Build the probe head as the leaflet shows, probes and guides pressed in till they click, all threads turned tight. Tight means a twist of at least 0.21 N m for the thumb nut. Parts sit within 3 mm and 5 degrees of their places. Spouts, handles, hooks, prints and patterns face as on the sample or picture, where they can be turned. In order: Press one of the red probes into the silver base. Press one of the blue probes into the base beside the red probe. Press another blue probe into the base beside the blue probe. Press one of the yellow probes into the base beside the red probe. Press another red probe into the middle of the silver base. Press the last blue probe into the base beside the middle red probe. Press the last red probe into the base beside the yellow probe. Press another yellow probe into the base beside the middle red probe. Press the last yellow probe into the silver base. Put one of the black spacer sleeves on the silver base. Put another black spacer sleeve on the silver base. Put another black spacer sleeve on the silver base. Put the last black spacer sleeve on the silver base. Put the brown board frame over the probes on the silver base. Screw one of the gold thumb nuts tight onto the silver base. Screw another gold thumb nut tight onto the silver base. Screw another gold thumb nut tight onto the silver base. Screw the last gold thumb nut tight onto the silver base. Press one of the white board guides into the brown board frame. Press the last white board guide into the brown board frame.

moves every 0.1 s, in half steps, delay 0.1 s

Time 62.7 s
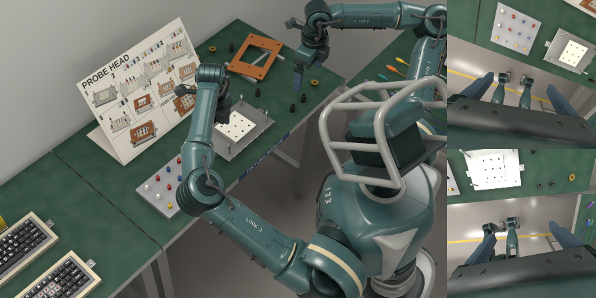C552 R556770528501600501558499581110e631720524 L489775479499600500558500581110e482731404

hold
B502498499
B508494497
B516487494
B525480490
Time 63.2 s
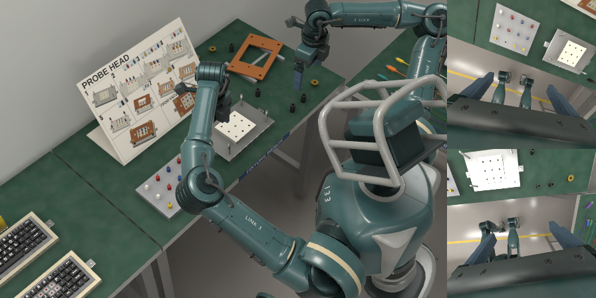C552 R556770530501600501559499581110e631720525 L488775481499600501559500581110e482731406

B531474487
B537470485
B541466484
B544464483
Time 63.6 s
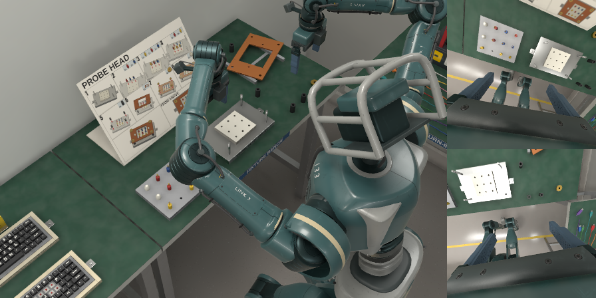C552 R556770548501600501562499579110e631720539 L487775502499600500562500579110e478731425

B545463482
B545463482
B543464482
B539467484
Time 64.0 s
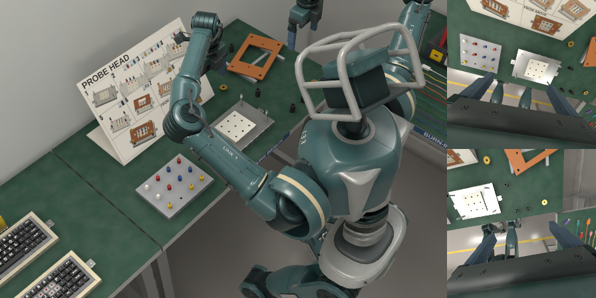C552 R557770573501600501566499575110e631720560 L485775531499600500566500575110e473731454

B535472486
B529477488
B521483491
B513489494
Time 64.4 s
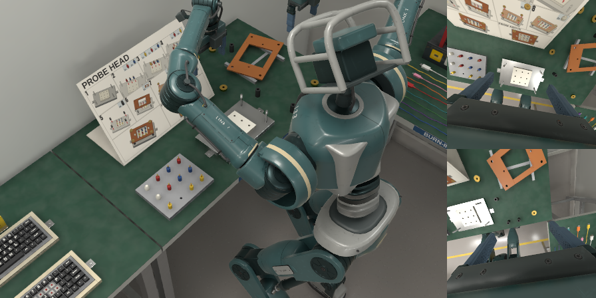C552 R559770591501600500569499573110e632720576 L485775552499600500569500573110e469731477

B506495498
hold
hold
hold
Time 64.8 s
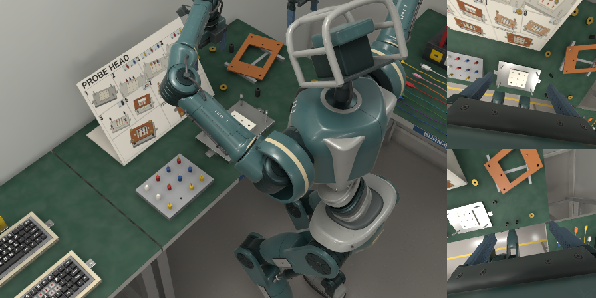C552 R559770594501600500569499572110e633720580 L486775556499600500569500572110e469731483

hold
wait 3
R502500501
R507502504500502500500
R516502509502506501500
